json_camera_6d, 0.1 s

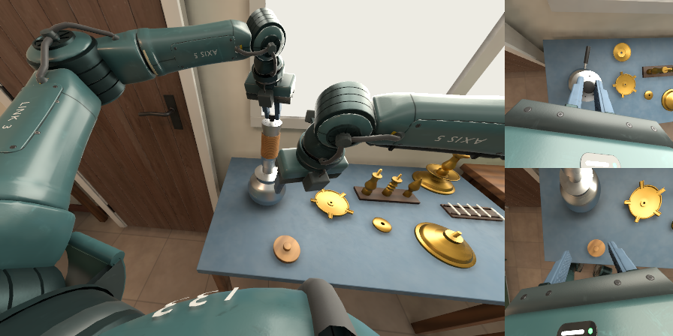R 97 41 385, -6 50 86, 99 -10 12, 69. L 59 -156 490, 17 39 91, 93 23 -28, 20. Base. Camera 548, 0 -76 -65
{"right": {"position": [0.097, 0.041, 0.385], "rotation": [-0.145, -0.861, 0.487, 0.988, -0.096, 0.123], "gripper": 0.069}, "left": {"position": [0.059, -0.156, 0.490], "rotation": [0.313, -0.894, 0.320, 0.934, 0.227, -0.276], "gripper": 0.020}, "base": [0.000, 0.000, 0.000]}

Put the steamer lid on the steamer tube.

{"right": {"position": [0.097, 0.041, 0.385], "rotation": [-0.145, -0.861, 0.488, 0.988, -0.096, 0.124], "gripper": 0.069}, "left": {"position": [0.059, -0.156, 0.490], "rotation": [0.313, -0.894, 0.320, 0.934, 0.228, -0.276], "gripper": 0.034}, "base": [0.000, 0.000, 0.000]}
